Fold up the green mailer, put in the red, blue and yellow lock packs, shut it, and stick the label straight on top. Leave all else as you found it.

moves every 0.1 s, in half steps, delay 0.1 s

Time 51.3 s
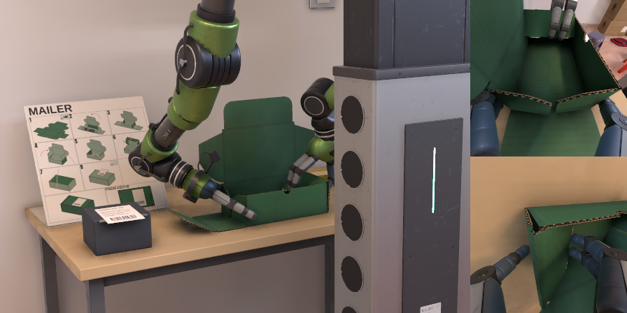C512 R542613691462593498420467450060t500462643i512541645m488538645e616530634 L501615674577554534538505408126t500582640i512425645m488434646e488527618

R509520502511500496500
R509514502510500500500t500501499
R509510502509500502500t500502499i500496499m500498499
R510506503507500503500t500503499i500495499
R510504503507500503500t500503499i500494499m500497499
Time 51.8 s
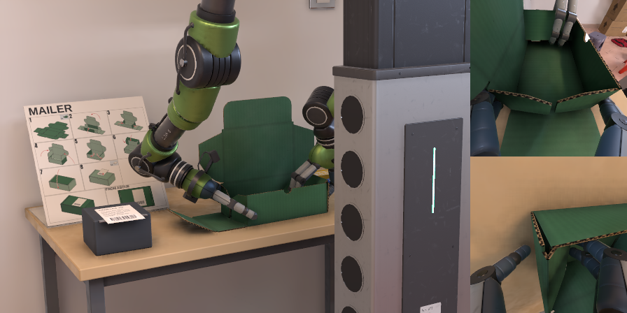C512 R544616691463593505420471447059t500464642i512541645m488538645e617530634 L501615675576554535539505408126t500582640i512425645m488433646e488527618

R510502503t500503499i500493499m500496499
R507502503t500503499m500495499
R507502503t500503499i500492499
Rt500503498i500491498m500494498
R506502502t500503499i500490498 Lt500459509i500519506
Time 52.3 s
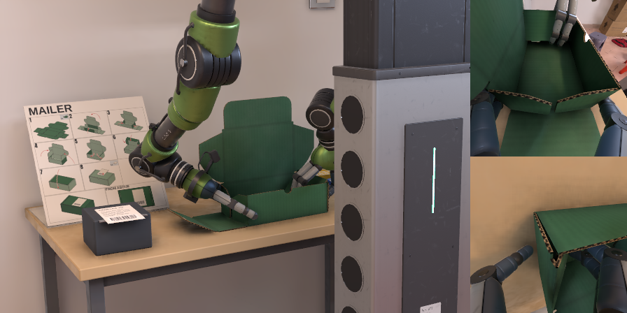C512 R544617692462592507420471447054t500468641i512541645m488538644e618530633 L501615675576554535539504408126t500582640i512425645m488433646e488527618

R509502502t500503499m500493498
R509502502t500503498i500490497m500493498
R509502502t500504498i500489497m500493498 Lm500533503
Rm500492498 Lt500467509i500514505m500527503
Rt500503498i500488496m500492497 Lt500474508i500508504m500521503
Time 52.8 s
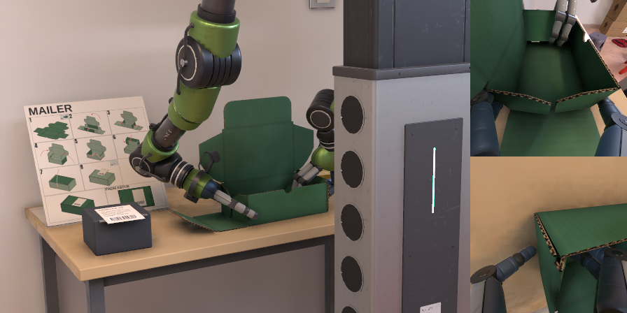C512 R545618693462592507420471447047t500473638i512539643m488535643e618530633 L501615675576554535540504408126t500581640i512424645m488433646e488527618

R507500501t500503498i500488496m500491497 Lt500479508i500505503m500517503
R501500498t500503498i500488496m500491497 L501498498500500500500t500482507i500504503m500515503
Rt500503498i500489497m500493497 Li500507503
Rt500503497i500491497m500494497
Rt500513485i500482484m500485485 Li500509504
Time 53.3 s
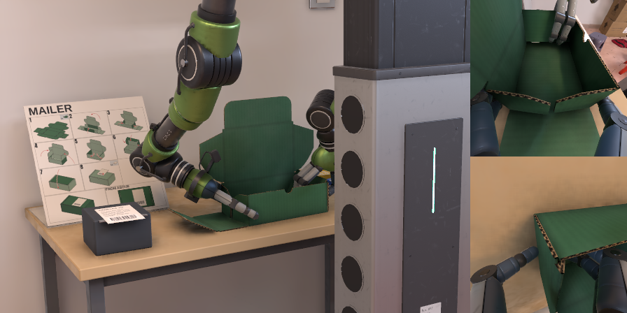C512 R545618693462592507420472447035t500477635i512530640m488528639e618530633 L501615675576554535540504408126t500581640i512419643m488431645e488527618

Ri500483485
Rm500489489 Lt500481507i500510504m500519503
Rt500514494i500484493m500486494 Lt500472509i500517507m500525504
Rt500512497m500487496 Lt500462509i500525508m500533503
R503498502t500512497m500487496 Lt500461509i500525508m500534503
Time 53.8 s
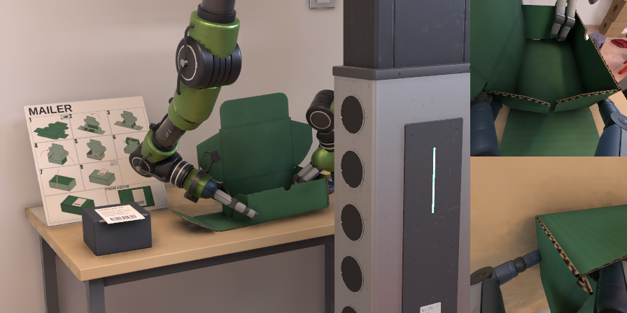C512 R545618693463592507420472447020t500483625i512522631m488520630e618530633 L501615675576554535539504408126t500581641i512421644m488432645e488527618

R505496504t500513494i500484493m500486494 Lt500463509i500522507m500531503
Rt500514493i500484492 Lt500467509i500517507m500528504
R504498501i500483491m500485492 Lt500472508i500512505m500524503
Lt500478507i500508504m500520503
Rt500513493m500485492 Lt500477508i500511505
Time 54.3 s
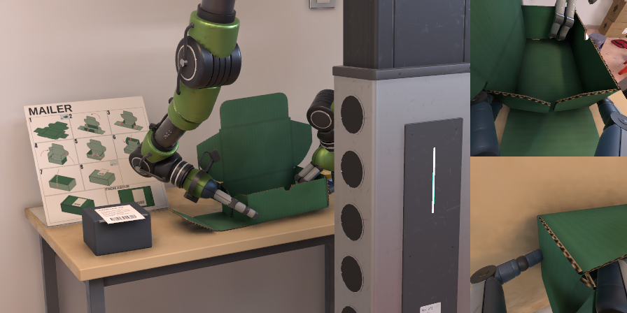C512 R545618693463592507420472447017t500485626i512520632m488519632e618530633 L501615675576554535540504408126t500581641i512422644m488432645e488527618

hold
Lt500478508
hold
R501496498 Lm500523504
R503496500 Lt500473508i500517507m500526504
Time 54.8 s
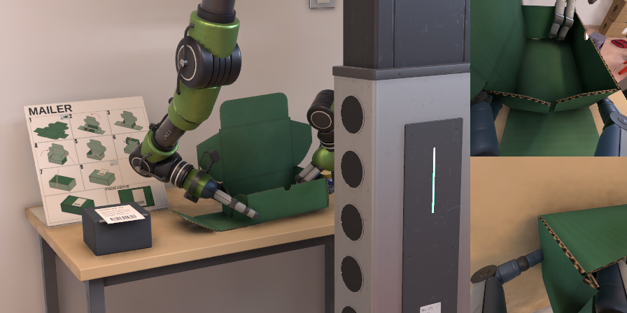C512 R545618693463592508420472446015t500486626i512519632m488518631e618530633 L501615675576554535540504408126t500581641i512420643m488431645e488527618

Ri500484491 Lt500464508i500524508m500533503
R503496500 Lt500462509i500525508m500534503
Lm500535503
Lt500467508i500519507m500530503
Lt500470508i500516506m500527503
Lt500474508i500514506m500525504
Rt500509497i500487492m500488494 Lt500488505i500507503m500512503
Rt500506499i500489493m500490495 Lt500500501i500501500m500500501
Rt500504500i500490494m500491495 Lt500501500i500500499m500499500
Rt500503500i500491494m500492495 Lt500502500i500498499m500497500
Ri500492495m500493496 Lt500502500i500497498m500497500
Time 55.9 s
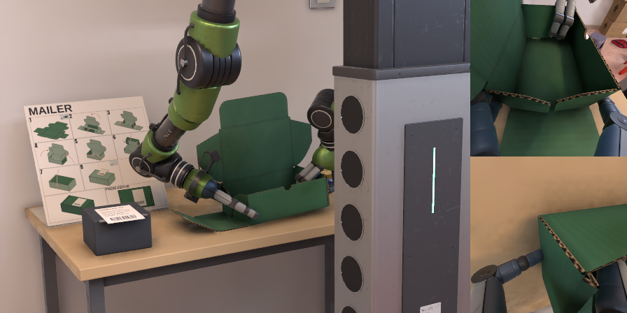C512 R546617693463592508420472446015t500486627i512519632m488518632e618530633 L501615675576554535540504408126t500583640i512421643m488430645e488527618

Rt500503500m500494496 Lt500506497i500490494m500487496
Rt500502500i500494496m500495497 Lt500511492i500479487m500481491
Rt500501500i500495496m500496497 Lt500509493i500483489m500483491
Rm500497498 Lt500504496i500491494m500490493
Lt500499500i500502500
